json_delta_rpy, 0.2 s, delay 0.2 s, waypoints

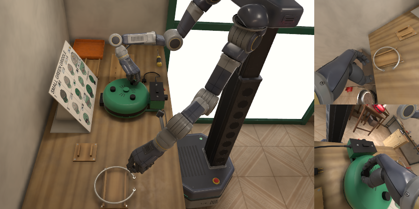R 465 -97 122, -1 -1 -100, -63 78 0, 19, tips 15 30 124, 25 62 125, 6 65 126, -10 43 56, -22 42 51. L 500 503 209, 0 0 -100, -99 -16 0, 42, tips 15 -18 124, 23 -75 126, 6 -75 125, -10 -40 66, -21 -39 60. Base. Camera 614 1081 1092, -18 -70 -69, -98 17 8

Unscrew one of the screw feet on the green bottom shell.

{"right": {"position": {"x": 3.2, "y": 0.6, "z": 1.3}, "rotation": {"roll": 0.3, "pitch": -0.1, "yaw": -16.0}, "grip": 0.27, "thumb": {"thumb_x": 0.6, "thumb_y": -4.4, "thumb_z": -0.6}, "index": {"index_x": 0.6, "index_y": 4.6, "index_z": -0.5}, "middle": {"middle_x": 0.2, "middle_y": 4.5, "middle_z": -0.4}, "ring": {"ring_x": -0.1, "ring_y": 0.2, "ring_z": -0.1}, "little": {"little_x": 0.4, "little_y": 0.0, "little_z": -0.1}}, "left": {"position": {"x": 0.7, "y": 0.1, "z": -0.7}, "rotation": {"roll": 0.2, "pitch": -0.1, "yaw": -0.4}, "grip": 0.44, "thumb": {"thumb_x": 0.1, "thumb_y": 0.2, "thumb_z": 0.0}, "index": {"index_x": 0.0, "index_y": -0.2, "index_z": 0.0}, "middle": {"middle_x": 0.0, "middle_y": -0.2, "middle_z": 0.1}, "ring": {"ring_x": 0.0, "ring_y": -0.1, "ring_z": 0.2}, "little": {"little_x": 0.5, "little_y": 0.3, "little_z": -0.8}}, "base": {"forward": 0.6, "left": -0.4, "turn_left": 0.0}}
